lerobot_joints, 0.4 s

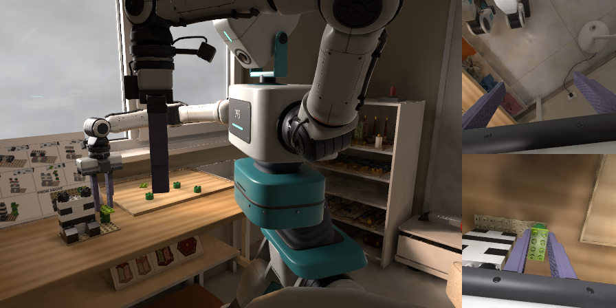R joints 83 47 -87 85 85 -87 -80, 523 -289 63, 0 0 -100, -88 -47 0, 31. L joints -18 132 42 113 -47 88 -135, 355 260 316, 0 0 -100, 0 100 0, 128. Torso joints 304. Base. Camera 369 811 467, -24 -95 -22, -97 24 0
{"right_j1.pos": 82.5, "right_j2.pos": 47.2, "right_j3.pos": -87.2, "right_j4.pos": 84.8, "right_j5.pos": 85.0, "right_j6.pos": -86.9, "right_j7.pos": -80.5, "right_grip.pos": 24, "left_j1.pos": -18.0, "left_j2.pos": 132.3, "left_j3.pos": 41.8, "left_j4.pos": 113.4, "left_j5.pos": -47.0, "left_j6.pos": 88.0, "left_j7.pos": -135.2, "left_grip.pos": 100, "t1.pos": 304.1, "forward.pos": 0.0, "left.pos": 0.0, "turn_left.pos": 0.0}

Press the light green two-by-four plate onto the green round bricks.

{"right_j1.pos": 82.7, "right_j2.pos": 47.2, "right_j3.pos": -87.1, "right_j4.pos": 85.0, "right_j5.pos": 85.1, "right_j6.pos": -87.2, "right_j7.pos": -80.4, "right_grip.pos": 0, "left_j1.pos": -18.0, "left_j2.pos": 132.3, "left_j3.pos": 41.8, "left_j4.pos": 113.4, "left_j5.pos": -47.0, "left_j6.pos": 87.9, "left_j7.pos": -135.1, "left_grip.pos": 100, "t1.pos": 304.6, "forward.pos": 0.0, "left.pos": 0.0, "turn_left.pos": 0.0}
